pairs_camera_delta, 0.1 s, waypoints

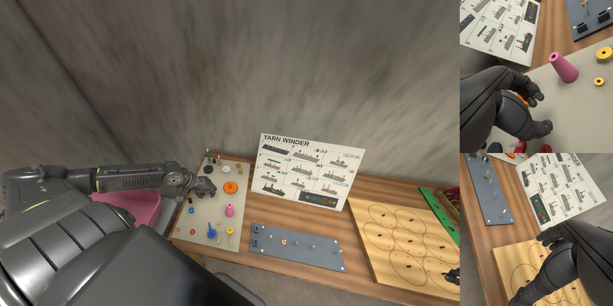R 573 344 350, 0 70 72, -43 -65 63, 81, tips 13 -10 103, 18 89 104, 3 90 105, -11 90 102, -24 88 86. L -100 183 658, 0 70 71, -96 20 -20, 28, tips 13 -19 104, 20 -60 105, 5 -59 105, -8 -34 55, -18 -33 50. Base. Camera 700, 0 -70 -72

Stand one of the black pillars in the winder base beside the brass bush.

R: position x=+0 y=+0 z=+0 thumb thumb_x=+0 thumb_y=+0 thumb_z=+0 index index_x=+0 index_y=+0 index_z=+0 middle middle_x=+0 middle_y=+0 middle_z=+0 ring ring_x=+0 ring_y=+0 ring_z=+0 little little_x=+0 little_y=+0 little_z=+0 | L: position x=-23 y=+20 z=+38 rotation rx=+0.2 ry=-0.3 rz=+0.0 grip=-1 thumb thumb_x=+0 thumb_y=+1 thumb_z=+0 index index_x=-1 index_y=-1 index_z=+0 middle middle_x=+0 middle_y=+0 middle_z=+0 ring ring_x=+0 ring_y=+0 ring_z=+0 little little_x=+0 little_y=+0 little_z=+0 | base forward=+0 left=+1 turn_left=+0.0
